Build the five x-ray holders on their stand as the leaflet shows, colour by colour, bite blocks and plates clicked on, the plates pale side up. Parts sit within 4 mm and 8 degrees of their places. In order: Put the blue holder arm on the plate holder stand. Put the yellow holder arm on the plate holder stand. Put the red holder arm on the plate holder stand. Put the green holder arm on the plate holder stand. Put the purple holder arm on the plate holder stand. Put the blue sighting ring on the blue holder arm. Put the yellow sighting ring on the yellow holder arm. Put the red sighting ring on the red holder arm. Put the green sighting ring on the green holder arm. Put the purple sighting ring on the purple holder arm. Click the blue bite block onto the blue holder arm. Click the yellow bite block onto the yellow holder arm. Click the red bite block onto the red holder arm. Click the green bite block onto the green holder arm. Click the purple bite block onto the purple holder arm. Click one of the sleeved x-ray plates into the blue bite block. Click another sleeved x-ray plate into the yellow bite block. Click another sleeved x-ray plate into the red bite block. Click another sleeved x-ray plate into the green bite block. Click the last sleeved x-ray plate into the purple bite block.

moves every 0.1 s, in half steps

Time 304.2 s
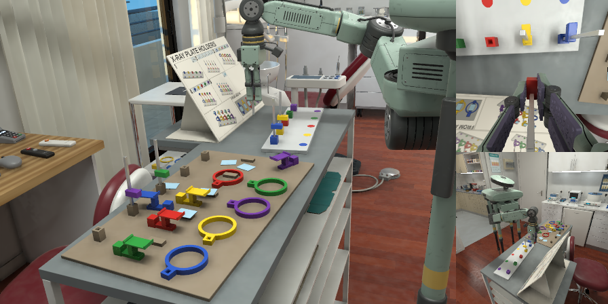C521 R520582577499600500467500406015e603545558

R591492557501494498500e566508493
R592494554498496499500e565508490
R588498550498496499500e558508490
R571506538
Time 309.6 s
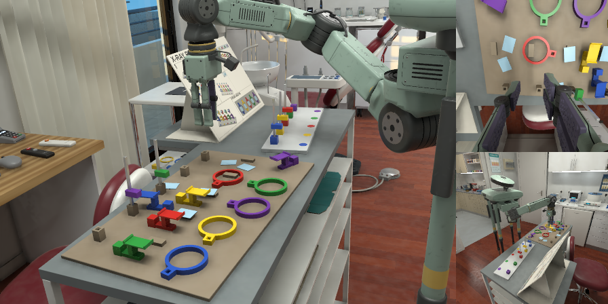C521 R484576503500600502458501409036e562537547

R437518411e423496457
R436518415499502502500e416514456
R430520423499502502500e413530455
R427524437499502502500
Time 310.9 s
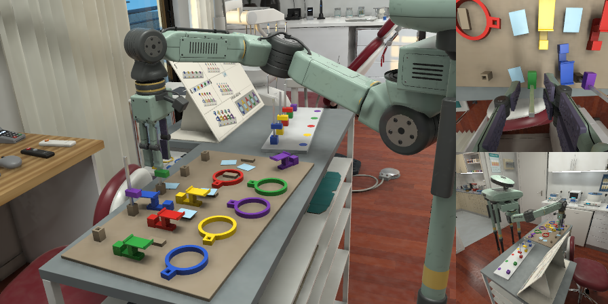C521 R457590483499600501456500410036e533547531

hold
R500522500e502504505
R500542500e502514510
R500546500e502516510
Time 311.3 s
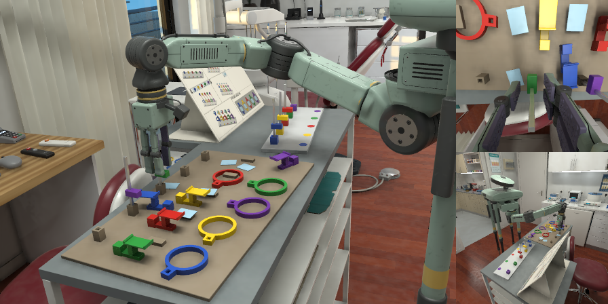C521 R457596483499600501456500410036e533548531

R500532500e501514507
R500516500
hold
hold
R500500500500500500472
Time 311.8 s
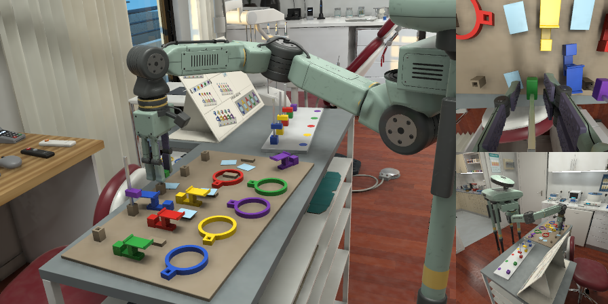C521 R457599483499600501456500410036e533550532

hold
hold
hold
hold
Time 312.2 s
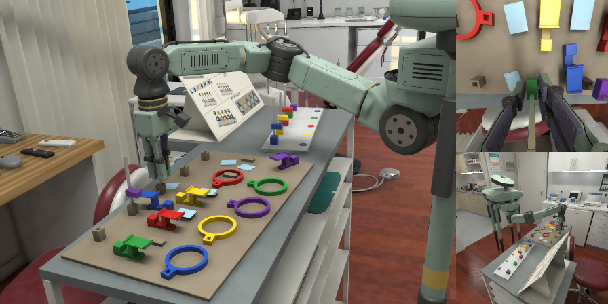C521 R457599483499600501456500410016e533550532

hold
hold
hold
hold
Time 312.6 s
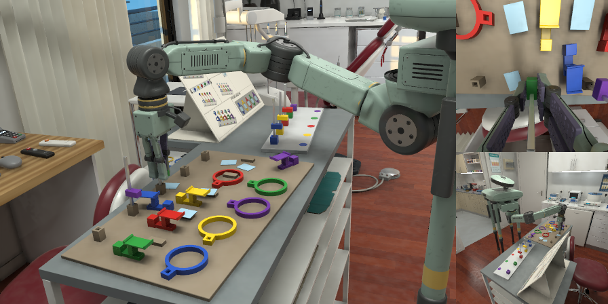C521 R457599483499600501456500410015e533550532

hold
R500472500
R503446503
R516436518
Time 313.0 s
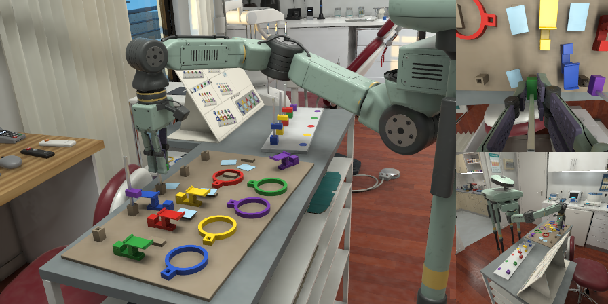C521 R458594483499600501456500410015e533548532

R530446538
R547458565e557478541
R559472581e572484552
R567478593500498500500e582492558
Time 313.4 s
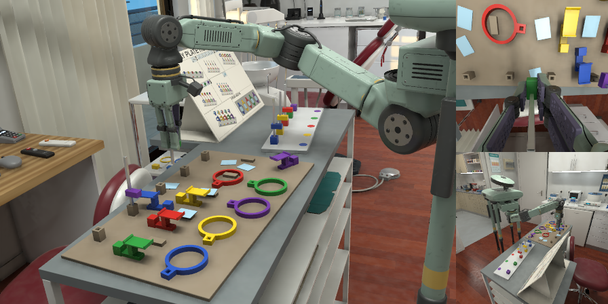C521 R467584496498600501456500410015e544544539

R568484591e580500553
R568486591501496498500e581504549
R566486590e578504541
R567484593499496497500e580508538
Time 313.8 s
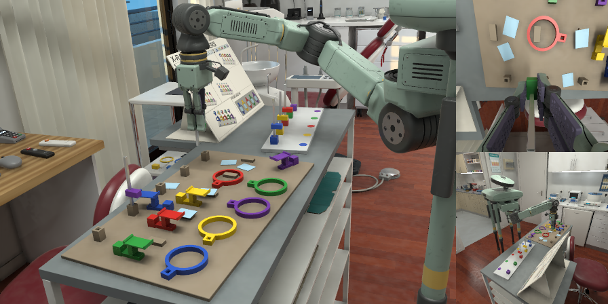C521 R480581515498600501458500409015e561544550

R567484593499496497500e578506530
R568486591501496498500e578506526
R566484590501496498500e575508523
R568484591501496498500e573510517
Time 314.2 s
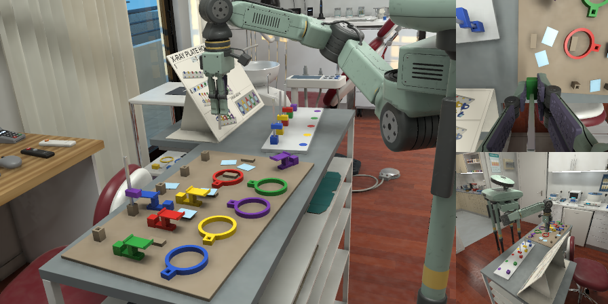C521 R495578535499600501461500408015e578546556

R567484593501496498500e577492508
R569486594501496498500e581480499
R568484591501496498500e570486499
R568484591501496498500e560502501
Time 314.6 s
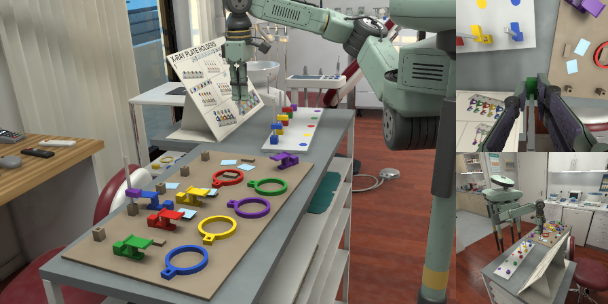C521 R509574554499600501464500407015e594544558

R567484595500496500500e554506501
R567484593500496500500e555492493
R566484590501496498500e549478486
R568484591e541484489
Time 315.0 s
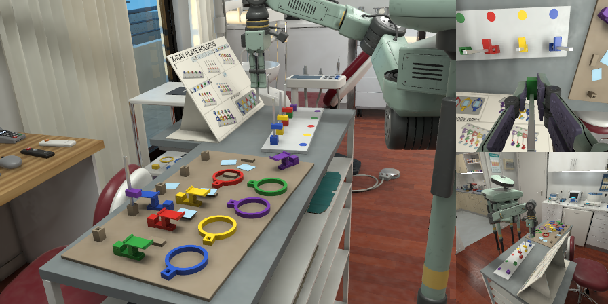C521 R522571574499600500467500406015e605543557

R569486594501496498500e534496492
R566486592e523502497
R567488593503496499500e516502498
R565502588e515508500
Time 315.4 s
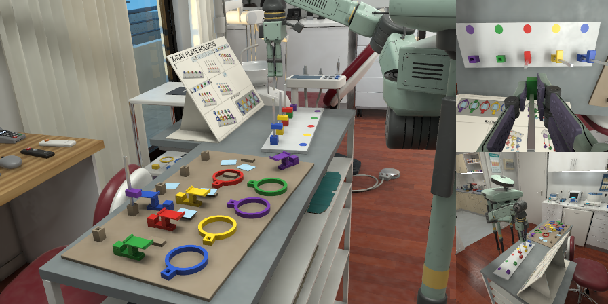C521 R537568593500600500469500405015e610543556

R562516584e514514504
R552536572e515522506
R541552558500500500500e517528507
R523562533e516532509
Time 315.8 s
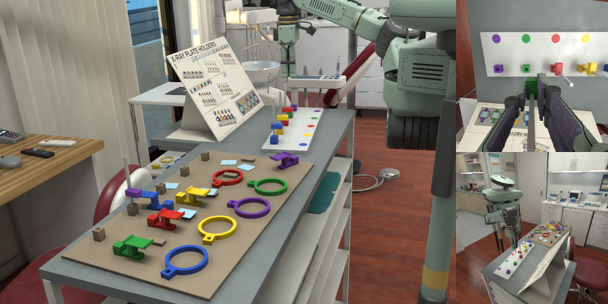C521 R548575609500600500470500405015e613548557

R510558517e518520503
R502538505e513506499
hold
hold
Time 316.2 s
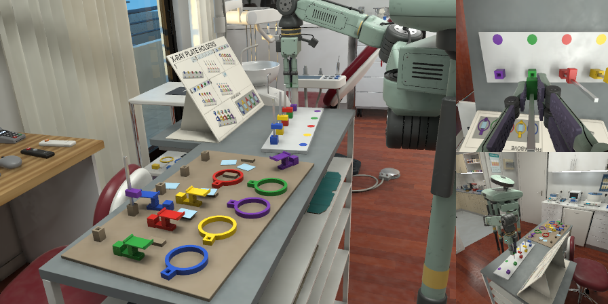C521 R549583611500600500470500405015e616550557

hold
R498524499502498501500
R498544499
R500548500
